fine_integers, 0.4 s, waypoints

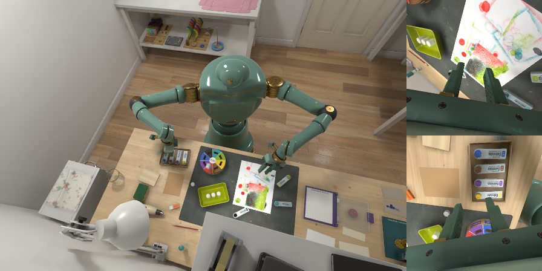R 439 -368 963, 6 -8 -100, -100 -4 -5, 38. L 564 141 894, 27 -48 -83, 11 88 -47, 34. Base. Camera 921 -103 2060, -46 -7 -89, 2 100 -9
43918,-36802,96312,22422,-21655,1514,3819,56390,14139,89400,497,27554,-7149,3388,0,0,0

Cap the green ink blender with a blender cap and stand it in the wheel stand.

43605,-39977,93230,20571,-23679,-24,3819,60519,3034,88085,5577,24221,-6887,3388,-10,-15,-2
